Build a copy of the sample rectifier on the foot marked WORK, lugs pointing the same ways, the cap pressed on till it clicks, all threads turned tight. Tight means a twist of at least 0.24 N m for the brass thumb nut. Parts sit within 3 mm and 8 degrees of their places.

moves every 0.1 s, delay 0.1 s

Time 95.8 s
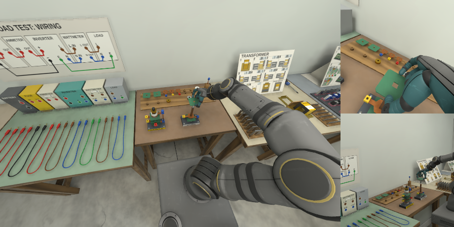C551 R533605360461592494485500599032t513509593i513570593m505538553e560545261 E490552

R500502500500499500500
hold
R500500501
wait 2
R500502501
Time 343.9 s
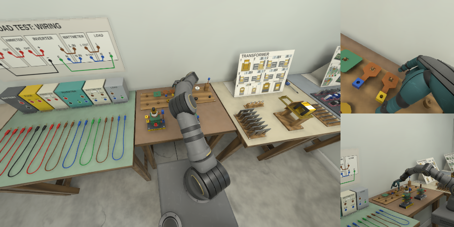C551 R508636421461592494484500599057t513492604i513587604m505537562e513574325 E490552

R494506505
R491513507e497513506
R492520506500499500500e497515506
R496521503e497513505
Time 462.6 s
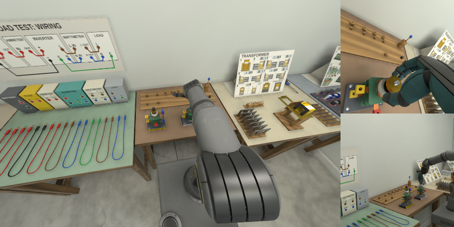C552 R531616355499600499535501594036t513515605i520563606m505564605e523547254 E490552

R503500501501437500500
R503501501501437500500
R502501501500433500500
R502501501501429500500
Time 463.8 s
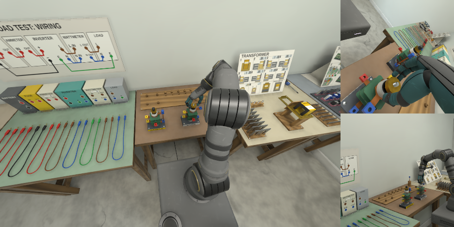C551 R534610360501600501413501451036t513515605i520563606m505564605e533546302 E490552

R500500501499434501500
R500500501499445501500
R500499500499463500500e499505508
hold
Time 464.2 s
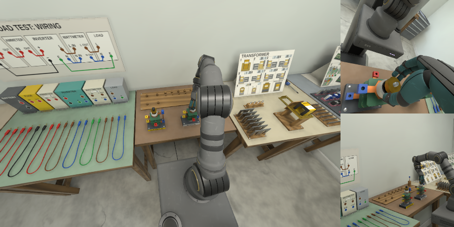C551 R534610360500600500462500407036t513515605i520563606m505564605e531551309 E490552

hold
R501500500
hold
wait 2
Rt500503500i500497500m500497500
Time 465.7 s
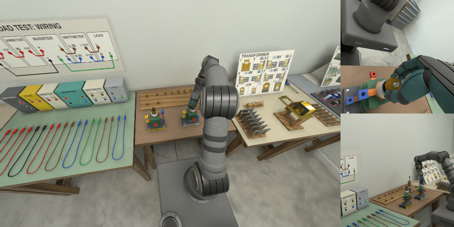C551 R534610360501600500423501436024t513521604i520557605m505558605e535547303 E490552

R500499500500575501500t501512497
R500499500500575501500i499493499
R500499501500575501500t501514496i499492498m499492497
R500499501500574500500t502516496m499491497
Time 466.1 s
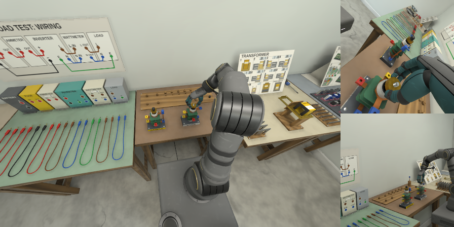C551 R534610360500600500401500515023t513521604i520557605m506558605e537540285 E490552

R500500501500574500500
R501500501500574500500
R501499501501571500500
R501499501501567500500
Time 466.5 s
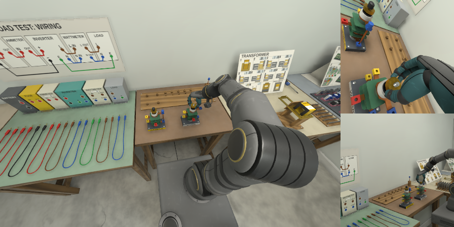C551 R533610359501600499445501584023t513522604i520557605m505558605e539539264 E490552

R501499501502563500500
R501499501501562500500
R501500501501563499500
R501500501500567499500
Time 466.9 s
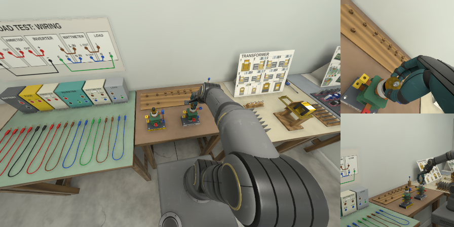C551 R533610359499600500515501599023t514522604i521557605m505559605e529541258 E490552

R501500501500571499500
R501501501500574499500
R501501501500573499500
R501499501500568499500e562498575
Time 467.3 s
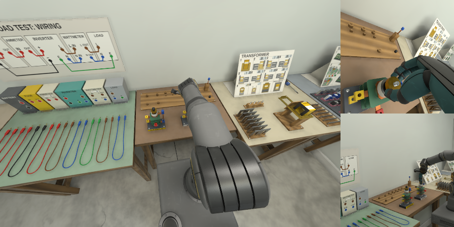C551 R533611360499600499581501559023t514523604i521557605m505559605e524540271 E490552

R502498501501563500500t499514496i498490498
R502499501501557499500
R502499500500552499500
R501500500499540499500
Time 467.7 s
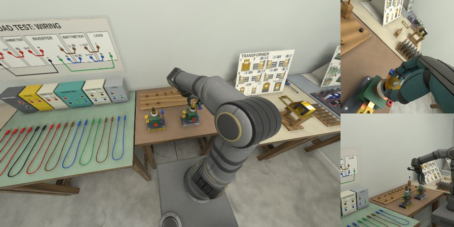C551 R533610360499600501600501493023t514522604i520557605m505558605e543543294 E490552

R501500499499524499500
R500500499499511500500t500513496i499493498m500493498
hold
Rt500512497i499494498
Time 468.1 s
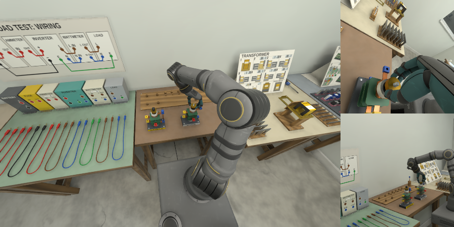C551 R534610360500600500594500465023t513521604i520556605m505558605e545546300 E490552

R500499500500500500500t500513497
Rt500515496i499492498
Rm500492497
hold
Ri498492498
R500500500
R500500500500500500500
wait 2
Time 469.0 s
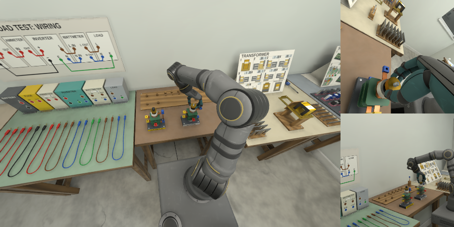C551 R534610360501600500593499464023t513521604i520556605m505558605e545546300 E490552

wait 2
R500499500500498501500t500507498i499496499m500496499
R500499500500496501500t500499500i500501500m500501500
R500499500500487501500
R500499500500476500500t500498500i500502500m500502500
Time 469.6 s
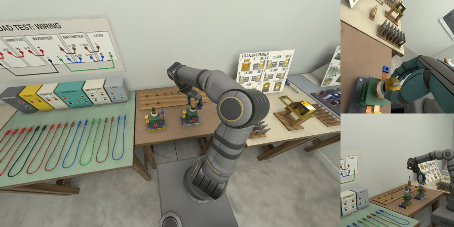C551 R534610360500600500595500468026t514520604i520558605m505559605e544545299 E490552

R500499500500461500500t500498500i500502500m500502500
R500499500500449500500t500497500i500503500m500503500
R500501499499440500500t499496500i500505500m500504500
R500501499499434499500m500503500
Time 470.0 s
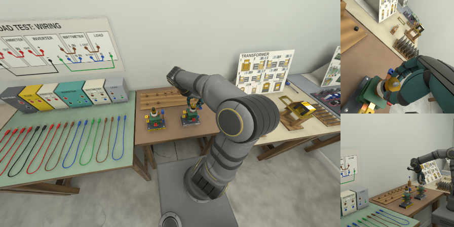C551 R533610360499600500598501518032t513517604i520561606m505562605e535540282 E490552

R501500500500430499500
R501497501502427500500
R501496501502427501500
R501497501502430500500
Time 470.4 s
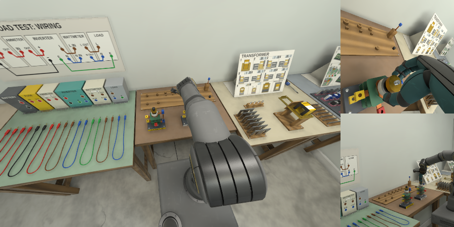C552 R532616354499600499556502583036t513515604i520564605m505564605e520547257 E490552

R502498502502434500500
R502499502501436500500
R503500501501437500500
R502501501501434499500
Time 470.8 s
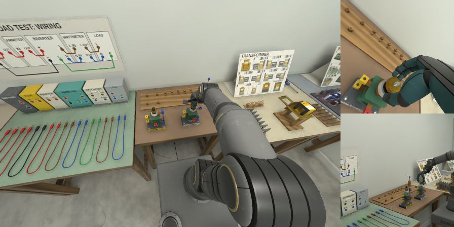C551 R533610359500600499484501599036t513515604i520564605m505564605e536540260 E490552

R502501501501430500500
R501500502501427500500
R502499502501425501500
R501499502502424501500
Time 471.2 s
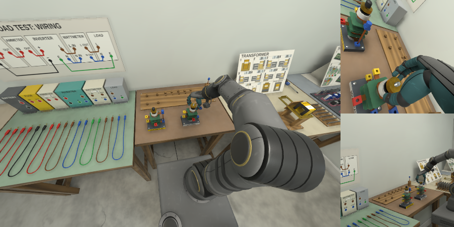C551 R533610359501600499418501557036t513515604i520564605m505564605e539539275 E490552

R501499502501424501500
R501500501500424501500
R501500500500424500500
R501501500499424500500
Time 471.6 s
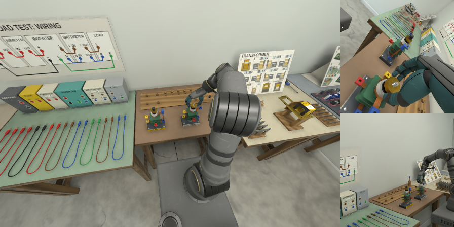C551 R534610360501600501403501475036t513515604i520564605m505564605e534544297 E490552

R500500500499425500500
R500500500499432501500
R500499500499442501500
R500499500499460501500e498506509
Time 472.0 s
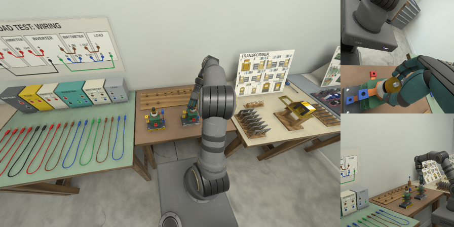C551 R534610359500600500450500413036t513515604i520564605m505564605e531550308 E490552

R500500501500478500500
R501500501500491500500
hold
hold
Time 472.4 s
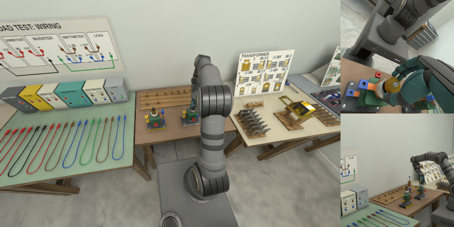C551 R534610360500600500468500405036t513515604i520564605m505564605e531551309 E490552

hold
R500499500500501500500t500505500i500495500m500496500
Rt500506500i500494500m500495500
R500499500500503500500m500495500
R500500500500506500500t500505500i500495500m500495500
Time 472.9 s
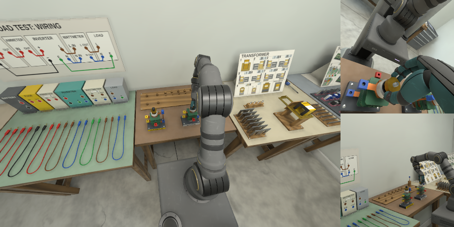C551 R534610360500600500467500406027t513519604i520559606m505560605e531551309 E490552

R500500500500516500500t500502499i499498499m500499499
R501500500500527500500t500507499i499496499m500497499
R501500500500544500500t501511497i499495498m500496498
R500500500500559500500i499495499
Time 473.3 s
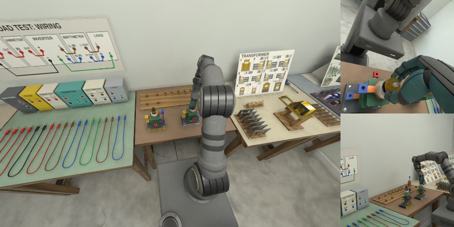C551 R534610360500600500444500417025t512520604i520557605m505559605e533549308 E490552

R500500500500569500500t502512497i499494499m500494498
R500499500500573500500
R500499500500575501500
R500499500500575501500
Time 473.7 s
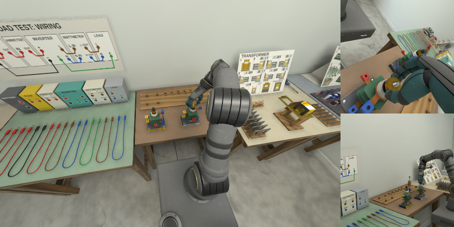C551 R534610360501600500402501483024t512521604i520557605m505558605e536543295 E490552

R500499500500575501500t502513497i499493498m500493498
R500500500500574500500t502514496i499492498
R500500500500574500500t502515496m500492498
R500500500500574500500
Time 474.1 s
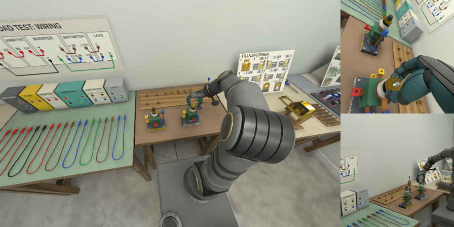C551 R534610359501600499422501563023t512522604i520557605m506558605e539539274 E490552

R500499500501571500500
R500499501501567500500m499491497
R500499501501563499500
R500499501501562499500
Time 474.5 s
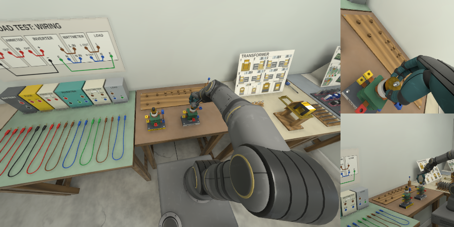C551 R533610359499600499489501599023t512522604i520557605m505559605e535540259 E490552

R501500501501563499500
R501500501500567499500
R501500501500571499500
R501501501499574499500e492497545
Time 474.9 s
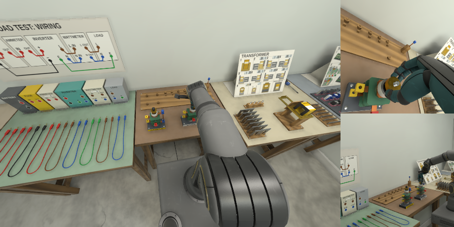C551 R533611360499600499559501581023t513522604i520558605m505559605e523541262 E490552

R501501500500572499500
R501499500500566499500e561497573
R501498501501558499500
R501499501501553499500
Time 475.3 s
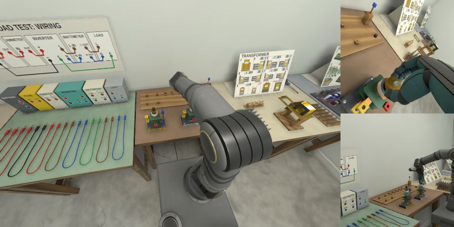C552 R532616355499600500599501516023t514522604i521558605m505558605e533545277 E490552

R501499501500549499500
R501500500499543499500
R501500500499528499500
hold
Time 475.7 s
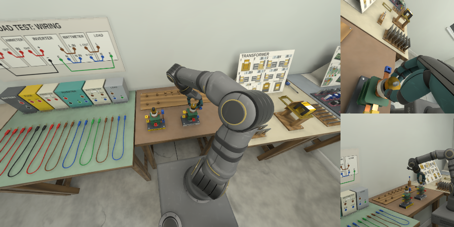C551 R533611360500600500595500469023t514522604i520557605m505558605e545545299 E490552

R501499500500505500500
hold
hold
R501499500500499500500t500513497m500494498
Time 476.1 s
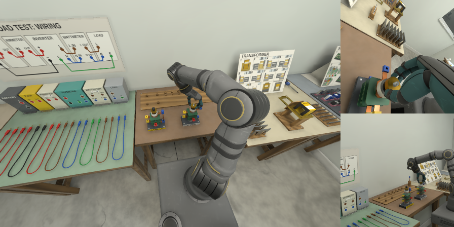C551 R534611360500600500593500465023t514521604i520557605m505558605e545546300 E490552

R501499500500497500500t500506499i499497499m500497499
R500499500500488500500t501500500i500501500m500501500e500496491
R500499500500477500500t500499500
R500499500500464500500t500499500i500502500m500502500
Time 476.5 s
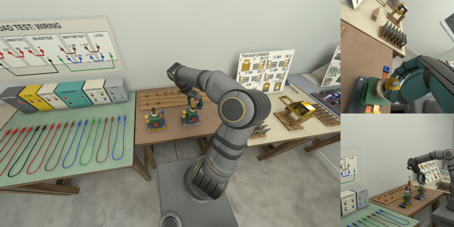C551 R534610360500600500597500475026t515520604i520558605m505559605e545545298 E490552

R500499500500455500500t499498500i500502500m500502500
R500501499499448500500t499496500i500504500m500504500
R500502499499444500500e427493425
R500501500500440499500i500503500
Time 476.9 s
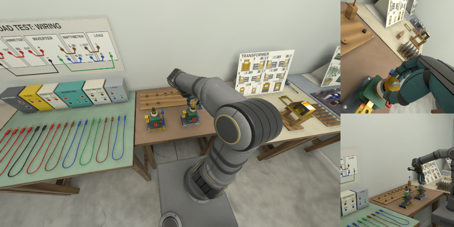C551 R533611359499600499596501529033t514517604i520562605m505562605e531539278 E490552

R500498501501435500500
R501496502502430500500
R501496501502430500500t499500500
R502497501502432500500
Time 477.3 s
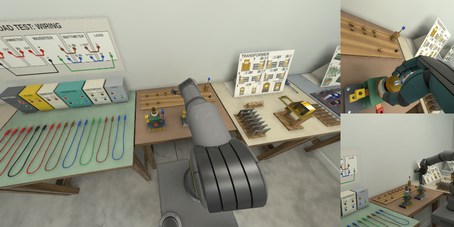C552 R531616355499600499551501586035t514516604i520563605m505563605e520547256 E490552

R502498501501435500500
R503500501501437500500t499499500
R502501502501436500500
R502501501501433500500
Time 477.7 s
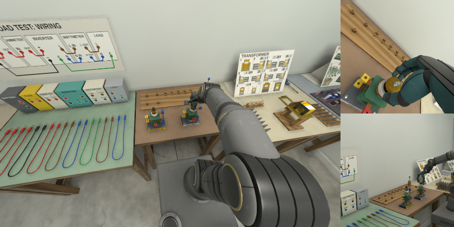C551 R533610359500600499479501598035t513515604i520563605m505563605e537540260 E490552

R502501501501429500500
R502500502501426500500
R501499502502424500500
R501499502502424500500
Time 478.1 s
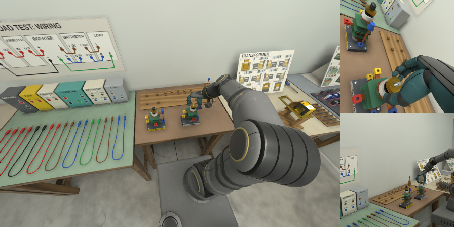C551 R534610359501600499415501552036t513515604i520563605m505563605e539539277 E490552

R501499501501424501500
R501500501500424501500
R501500500499424501500
R501500500499425500500
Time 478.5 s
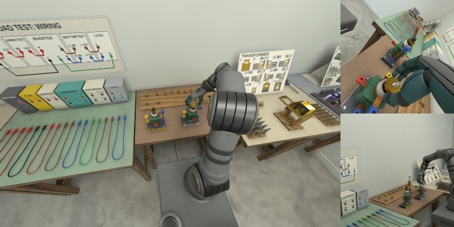C551 R534610360501600501405501469036t513515604i520563605m505563605e534545299 E490552

R500500500499427500500
R500500501499435500500
R500500501499446500500e496510516
R500499501499465500500
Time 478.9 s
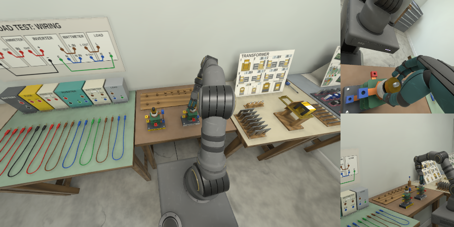C551 R534610360500600500453500411036t513515604i520563605m505563605e531550308 E490552

R501499500500482500500
hold
hold
R500500500
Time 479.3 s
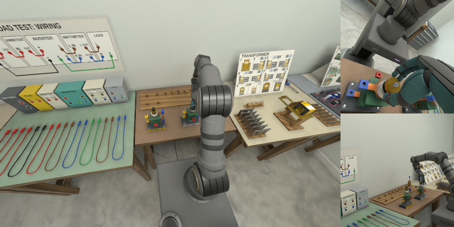C551 R534610360500600500468500405036t513515604i520563605m505563605e531551309 E490552

hold
Rt500505500i500495500m500495500
R500500500500501500500
R500500501500502500500t500505500i500495500
R500500501500504500500t500504500i500495500m500496500
R501500500500510500500i500498500m500499500
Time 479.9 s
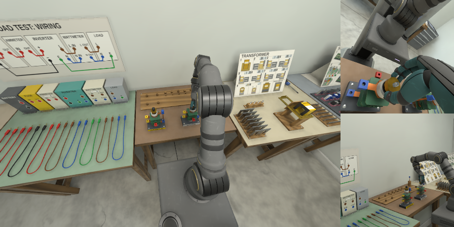C551 R534610360500600500467500406027t513519605i520559605m505559605e531551309 E490552

R501500500500520501500t501508498i499496499m500497499
R501500500500536500500t501513497i499494498m500494498
R500500500500552500500t502513496
R500500500500565500500t502514496i499492498m500492497
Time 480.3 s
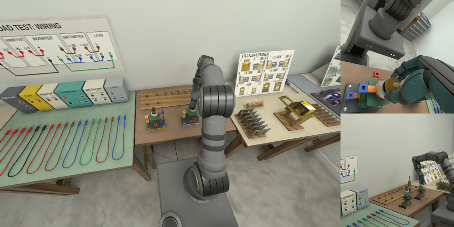C551 R534611360500600500444501417024t512521604i520557605m505558605e533549307 E490552

R500499500500572501500
R500499500500574501500t502514496
R500499500500575501500t502515496
R500499500500575501500m500492497
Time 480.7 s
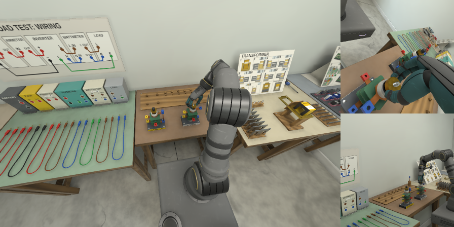C551 R534611360501600500401501483023t513521604i521557605m505558605e536542293 E490552

R500499500500574500500
R500500500500574500500
R500500500500574500500
R500500500501572500500
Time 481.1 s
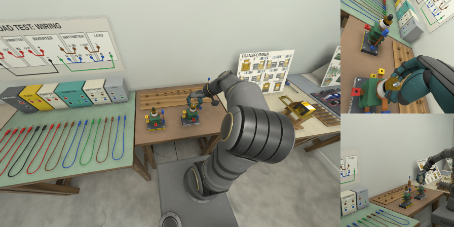C551 R534611360501600499422501563023t512521604i521556605m505558605e539539271 E490552

R501499500501568500500
R500499501501565500500
R500499501501563500500
R500499501501562499500
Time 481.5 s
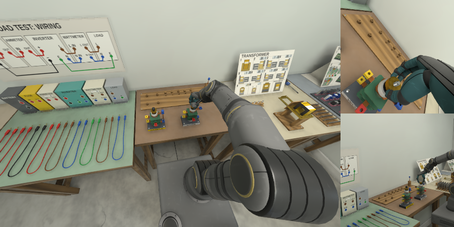C551 R533611359499600499489501599023t512522604i521557605m506559605e534540259 E490552

R500500501500565499500
R501500501500569499500
R501500501500572499500
R501501501499572498500i498491498m499490497
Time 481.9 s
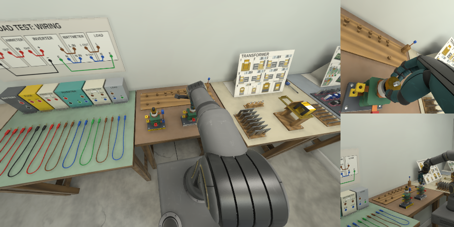C551 R533611360499600499559501581023t513522604i521557605m506559605e522541263 E490552

R501500500500568499500
R501498501501562499500e569501575
R501498501501557499500
R501499501500552499500
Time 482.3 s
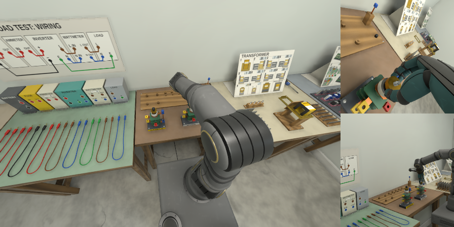C551 R533611360499600500598501519023t514522604i520558606m505558605e538540285 E490552

R501500500499548499500
R501500500499536499500
hold
R501499500500509500500
